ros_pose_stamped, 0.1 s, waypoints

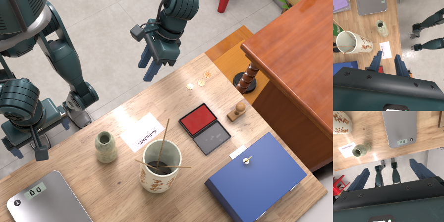R 514 -128 276, 0 0 -100, 0 -100 0, 110. L 511 170 297, 3 -42 -91, -93 32 -18, 36. Camera 871 -144 1120, -27 32 -91, 61 79 10
right_pose: {position: {x: 0.5143, y: -0.1284, z: 0.2755}, orientation: {x: -1.000, y: 0.000, z: 0.000, w: 0.000}}
right_gripper: {position: 0.1100}
left_pose: {position: {x: 0.5114, y: 0.1697, z: 0.2967}, orientation: {x: 0.553, y: -0.804, z: 0.189, w: 0.109}}
left_gripper: {position: 0.0357}

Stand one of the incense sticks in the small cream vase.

left_pose: {position: {x: 0.6012, y: 0.1690, z: 0.2842}, orientation: {x: 0.740, y: -0.489, z: 0.416, w: 0.202}}
left_gripper: {position: 0.0321}
